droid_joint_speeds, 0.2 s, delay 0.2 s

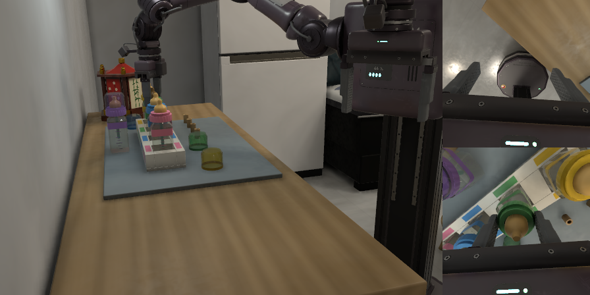R joints 2 123 -23 84 -73 35 150, 343 -627 143, 0 0 -100, -93 -37 0, 55. L joints 140 17 -125 90 -75 47 154, 501 104 230, 0 0 -100, 0 -100 0, 110. Torso joints 571. Base. Camera 1180 332 384, -73 -61 -30, -63 77 -3

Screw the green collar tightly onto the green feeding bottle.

[-0.03, 0.00, 0.01, -0.02, 0.00, 0.02, -0.01, 0.55, 0.00, 0.00, 0.00, 0.00, 0.00, 0.00, 0.00, 0.00, 0.000, 0.000, 0.000, 0.00]
